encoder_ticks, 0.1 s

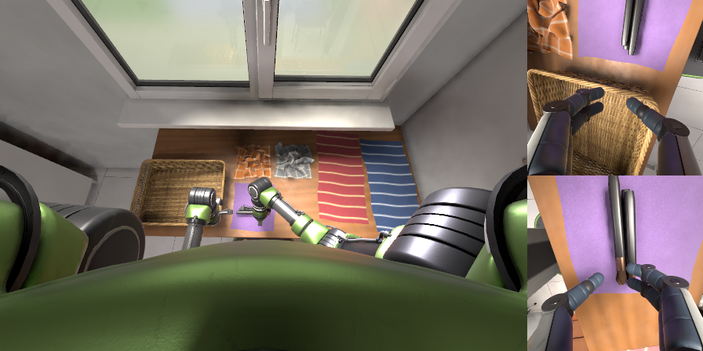R joints -44 -4 79 26 -101 45, 262 16 63, 6 0 -100, 100 -2 6, 31, tips 0 -24 146, 12 24 146, -12 24 146. L joints -5 -31 115 2 -105 5, 266 204 142, 33 -1 -94, -94 0 -33, 31, tips 0 24 145, 12 -23 147, -12 -23 147. Torso joints 798. Base. Head 0 69. Camera 87 1 1027, 36 0 -93, 0 -100 0
1542,2003,2952,2343,893,2556,31,0,-24,146,12,24,146,-12,24,146,1993,1700,3356,2075,856,2104,31,0,24,145,12,-23,147,-12,-23,147,798,0,0,2048,2048,2830

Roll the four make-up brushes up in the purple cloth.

1543,1941,3008,2339,890,2549,32,0,-25,146,12,24,146,-12,24,146,1881,1708,3316,2123,833,2219,32,0,25,145,12,-24,147,-12,-24,147,798,0,0,2048,2047,2830
